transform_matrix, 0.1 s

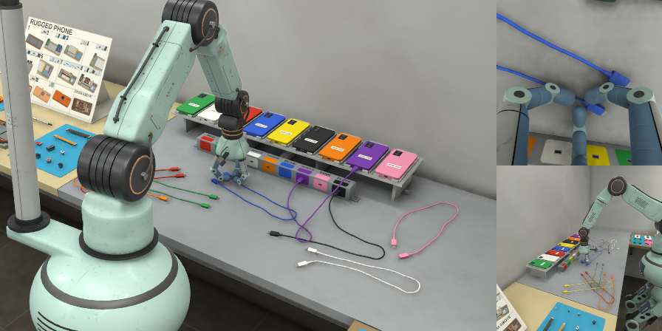R 484 30 -1, 0 0 -100, 35 94 0, 15, tips 0 -15 130, 14 8 132, -14 8 132. Base. Camera -864 -771 1019, 74 41 -53, 48 -87 0
matrix: -0.937 0.349 -0.004 0.484 0.349 0.937 0.003 0.030 0.005 0.001 -1.000 -0.001; gripper: 0.015; thumb: 0.000 -0.015 0.130; index: 0.014 0.008 0.132; middle: -0.014 0.008 0.132
base: 0.000 0.000 0.000

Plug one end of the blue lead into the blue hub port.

matrix: -0.937 0.349 -0.006 0.484 0.349 0.937 0.003 0.031 0.007 0.001 -1.000 -0.005; gripper: 0.010; thumb: 0.000 -0.017 0.133; index: 0.010 0.005 0.133; middle: -0.010 0.005 0.132
